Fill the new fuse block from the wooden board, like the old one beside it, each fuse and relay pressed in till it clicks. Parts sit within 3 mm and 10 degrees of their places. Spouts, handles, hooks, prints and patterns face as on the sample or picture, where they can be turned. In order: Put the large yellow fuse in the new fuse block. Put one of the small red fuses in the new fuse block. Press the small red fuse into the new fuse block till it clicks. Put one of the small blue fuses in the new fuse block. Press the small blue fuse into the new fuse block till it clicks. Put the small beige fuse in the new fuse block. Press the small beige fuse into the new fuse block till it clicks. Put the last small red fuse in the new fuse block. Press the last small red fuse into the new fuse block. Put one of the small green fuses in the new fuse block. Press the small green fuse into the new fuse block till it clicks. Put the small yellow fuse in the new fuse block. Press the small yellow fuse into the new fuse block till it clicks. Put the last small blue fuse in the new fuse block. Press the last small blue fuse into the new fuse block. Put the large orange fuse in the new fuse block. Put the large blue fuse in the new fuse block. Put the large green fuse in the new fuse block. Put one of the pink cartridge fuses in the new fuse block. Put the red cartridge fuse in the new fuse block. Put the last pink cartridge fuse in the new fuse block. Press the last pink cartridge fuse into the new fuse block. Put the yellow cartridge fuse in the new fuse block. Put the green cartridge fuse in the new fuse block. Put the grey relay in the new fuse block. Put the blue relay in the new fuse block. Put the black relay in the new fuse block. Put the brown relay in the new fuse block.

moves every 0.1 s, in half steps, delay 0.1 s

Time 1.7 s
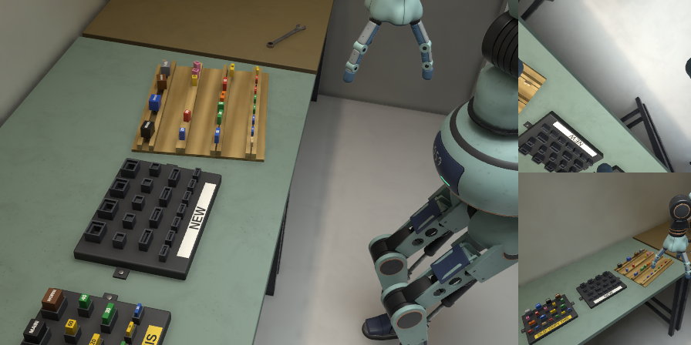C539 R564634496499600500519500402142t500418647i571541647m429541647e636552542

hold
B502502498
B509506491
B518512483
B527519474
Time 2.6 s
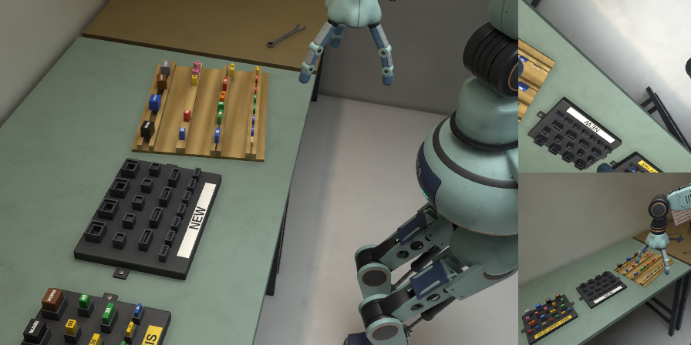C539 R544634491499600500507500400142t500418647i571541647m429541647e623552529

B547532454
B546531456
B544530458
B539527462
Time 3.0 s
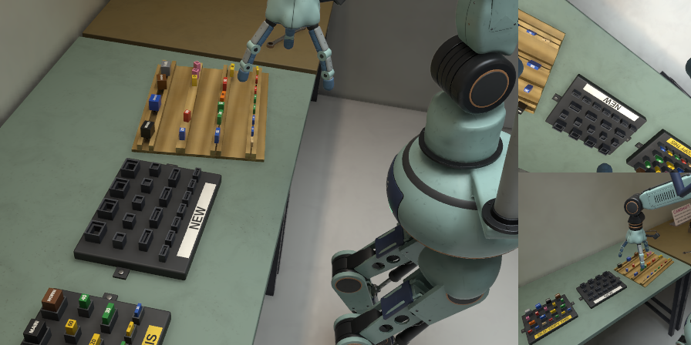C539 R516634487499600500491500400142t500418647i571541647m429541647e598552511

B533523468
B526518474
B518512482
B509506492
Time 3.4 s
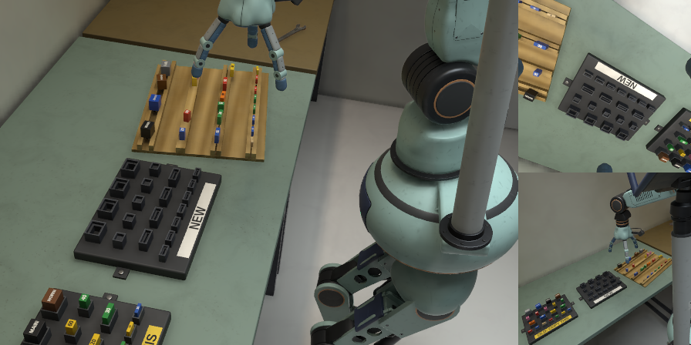C539 R501634487500600500483500401142t500418647i571541647m429541647e585552504

hold
hold
hold
hold
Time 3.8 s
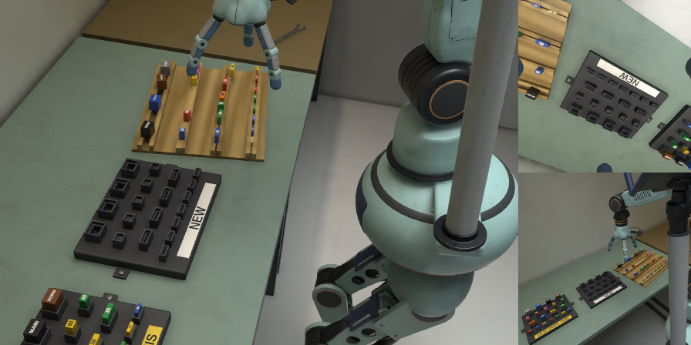C539 R502634487499600500483500401142t500418647i571541647m429541647e585552504

hold
hold
hold
R498502496
R494504486
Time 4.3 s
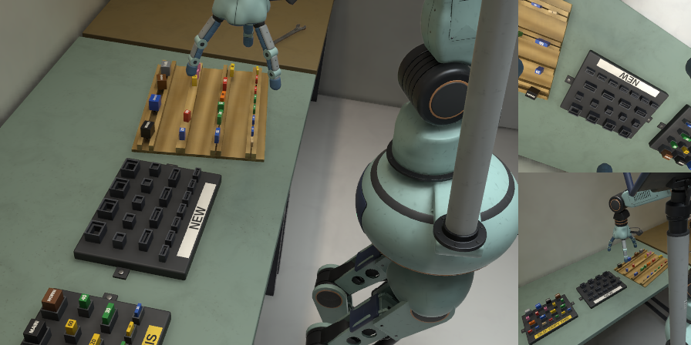C539 R501634487499600500483500401142t500418647i571541647m429541647e585552504

R488512463
R482518441
R474524423
R470530407
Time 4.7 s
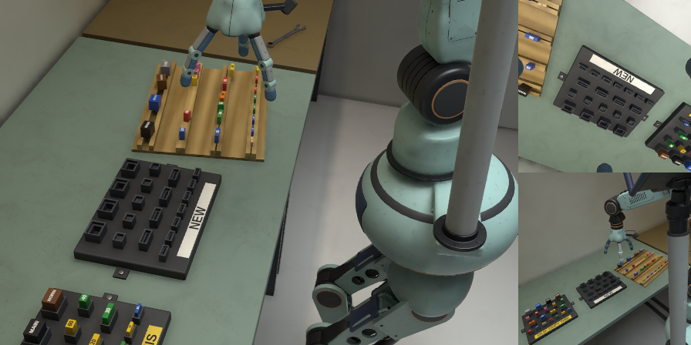C539 R498637477499600500483500401142t500418647i571541647m429541647e577553502

R468534400
R468534400
R468532400
R467532399
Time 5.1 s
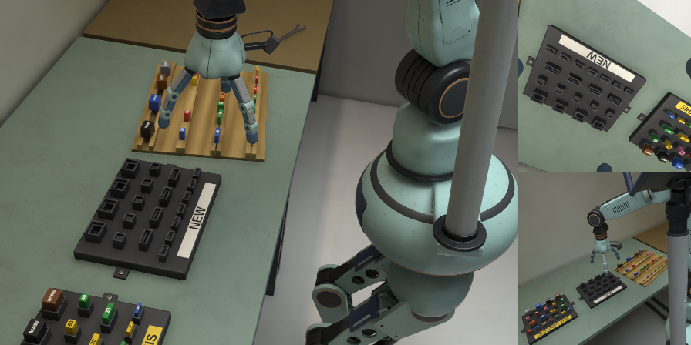C539 R492644458500600501483501401142t500418647i571541647m429541647e567556496

R467534399
R467534399
R467534399
R465532397
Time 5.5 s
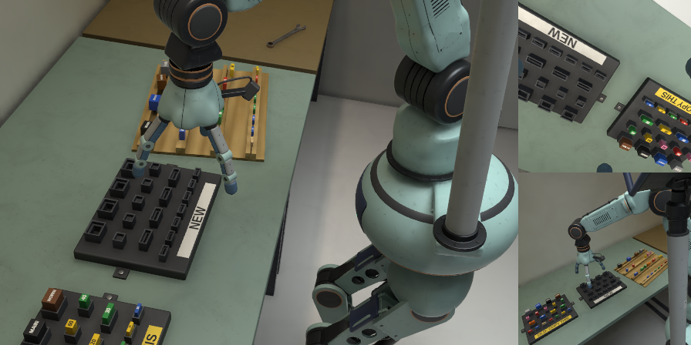C539 R485652433500600501483501401142t500418647i571541647m429541647e550565480

R465532400
R467534399
R465534397
R467532402
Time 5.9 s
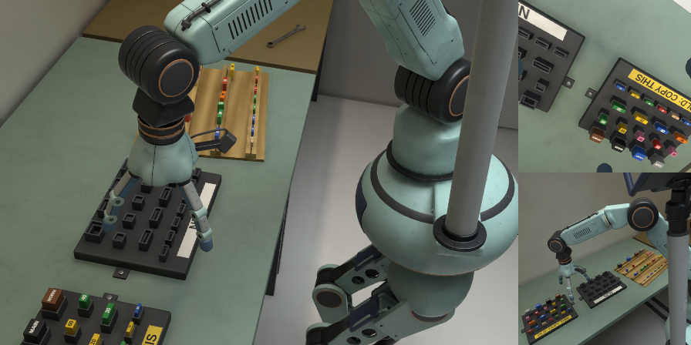C539 R478659411500600501483501401142t500418647i571541647m429541647e540578465

R468532403
R468530409
R474524428
R482518447
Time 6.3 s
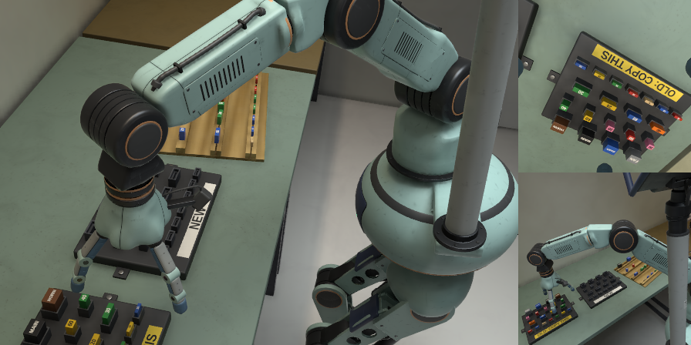C539 R471666390500600500483500401142t500418647i571541647m429541647e532596450

R491510469
R494506486
hold
R500500500
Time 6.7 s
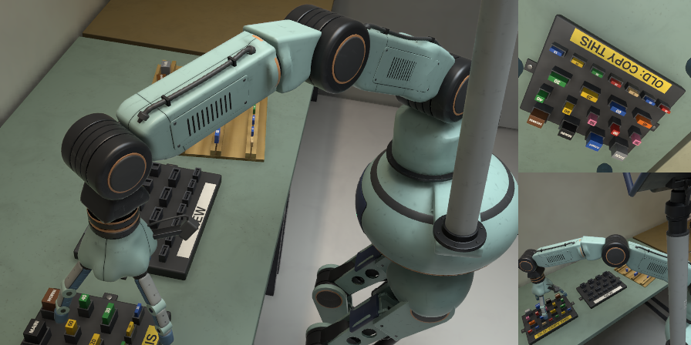C539 R469667384500600500483500401142t500418647i571541647m429541647e531602446

hold
hold
R500500506
R500498514
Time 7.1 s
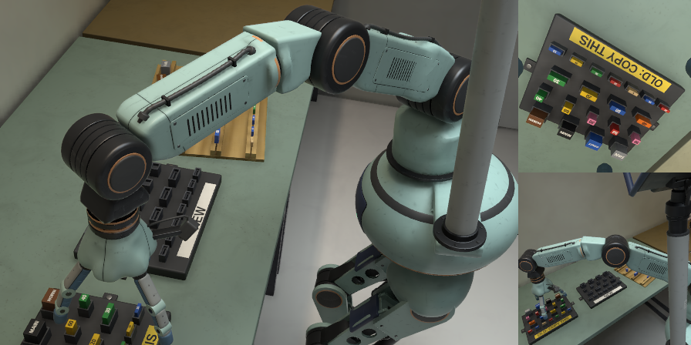C539 R469667384499600500483500401142t500418647i571541647m429541647e531602446

R505496535500502500500
R511494558500504500500
R516490582500504500500
R519488596500506500500
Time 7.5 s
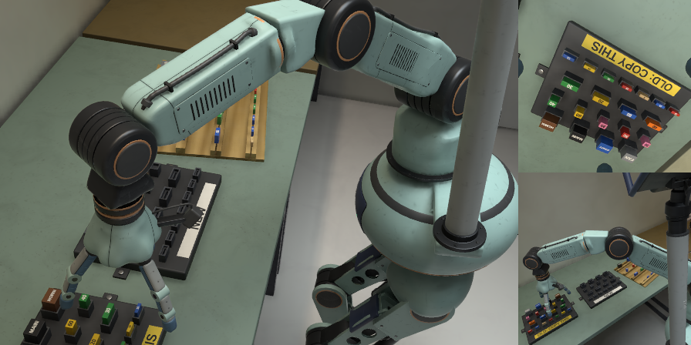C539 R471667394499600500481499402142t500418647i571541647m429541647e534589456

R519486604500506500500
R521488606501506499500
R522488607501506499500
R522488604501508499500
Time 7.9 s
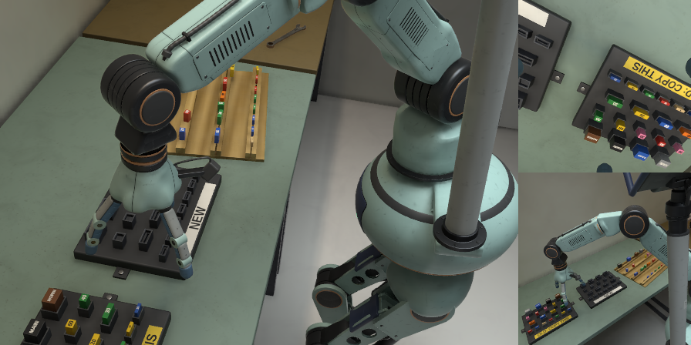C539 R475664417499600499477499403142t500418647i571541647m429541647e541574472

R522488604501506499500
R522488604501506499500
R522488604501506499500
R523488603501506499500
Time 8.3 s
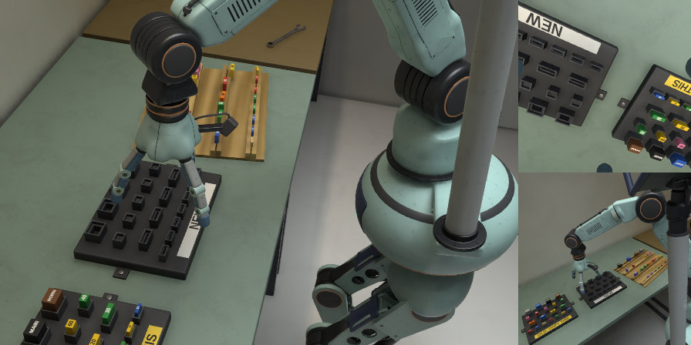C539 R479662437499600499472499404142t500418647i571541647m429541647e547566482

R523488603503508500500
R523488603503508500500
R526490603501506499500
R526490603501506499500
